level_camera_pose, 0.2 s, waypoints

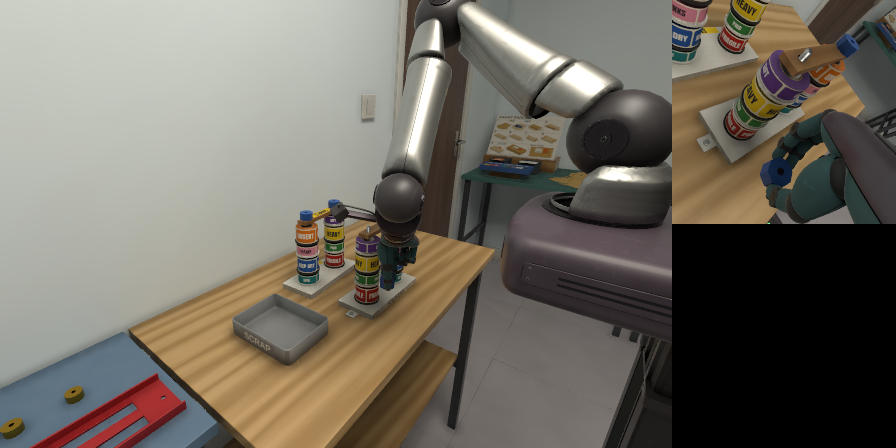R 107 358 628, 0 100 -1, 21 1 98, 23, tips 14 28 124, 24 67 125, 6 65 125, -10 42 57, -22 41 51. Base. Camera 1283, 0 35 94, 100 0 0
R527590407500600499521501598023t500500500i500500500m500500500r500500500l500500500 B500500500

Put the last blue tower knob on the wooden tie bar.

R526582409501600499501501600008t502516495i499490498m500494497r500502499
